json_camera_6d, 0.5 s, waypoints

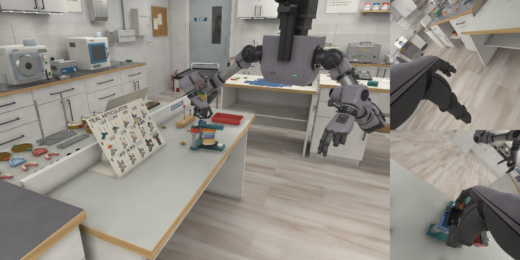R 42 -66 1516, -4 92 39, 89 21 -40, 23, tips 15 21 108, 23 71 110, 5 45 63, -12 43 56, -28 40 51. L 518 68 1006, 0 93 37, 76 -24 61, 96, tips 15 10 124, 26 -103 125, 5 -104 125, -11 -40 66, -27 -37 59. Base. Camera 650, 0 -93 -37
{"right": {"position": [0.042, -0.066, 1.516], "rotation": [0.450, -0.330, 0.830, 0.892, 0.211, -0.400], "gripper": 0.023, "thumb": [0.015, 0.021, 0.108], "index": [0.023, 0.071, 0.110], "middle": [0.005, 0.045, 0.063], "ring": [-0.012, 0.043, 0.056], "little": [-0.028, 0.040, 0.051]}, "left": {"position": [0.518, 0.068, 1.006], "rotation": [-0.650, -0.282, 0.705, 0.760, -0.237, 0.606], "gripper": 0.096, "thumb": [0.015, 0.010, 0.124], "index": [0.026, -0.103, 0.125], "middle": [0.005, -0.104, 0.125], "ring": [-0.011, -0.040, 0.066], "little": [-0.027, -0.037, 0.059]}, "base": [0.000, 0.000, 0.000]}

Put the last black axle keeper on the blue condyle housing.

{"right": {"position": [0.043, -0.051, 1.522], "rotation": [0.450, -0.345, 0.823, 0.893, 0.181, -0.412], "gripper": 0.008, "thumb": [0.016, 0.028, 0.106], "index": [0.022, 0.066, 0.108], "middle": [0.005, 0.045, 0.063], "ring": [-0.012, 0.043, 0.056], "little": [-0.027, 0.040, 0.051]}, "left": {"position": [0.518, 0.068, 1.005], "rotation": [-0.648, -0.281, 0.708, 0.762, -0.237, 0.603], "gripper": 0.096, "thumb": [0.015, 0.010, 0.124], "index": [0.026, -0.103, 0.125], "middle": [0.005, -0.105, 0.125], "ring": [-0.011, -0.040, 0.066], "little": [-0.027, -0.038, 0.059]}, "base": [0.000, 0.000, 0.000]}
